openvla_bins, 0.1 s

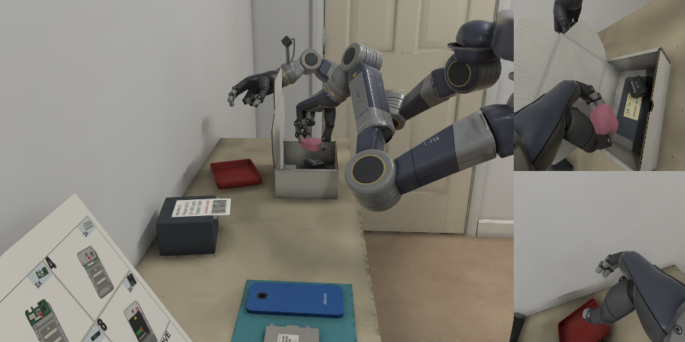R -37 -199 1349, -45 75 -49, -84 -17 51, 68, tips 15 5 125, 24 88 126, 6 88 126, -10 40 66, -21 39 59. L 139 -75 1170, -15 95 26, 61 29 -73, 50, tips 15 -12 124, 24 -77 125, 6 -78 126, -10 -43 56, -22 -41 51. Base. Camera 1343, -4 -93 -37

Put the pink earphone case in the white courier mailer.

128 128 128 128 128 128 181 128 128 128 128 128 128 128 128 128 128 128 128 128 128 128 128 128 128 128 128 127 94 128 128 128 128 128 128 128 128 128 128 128 128 128 128 128 128 128 128
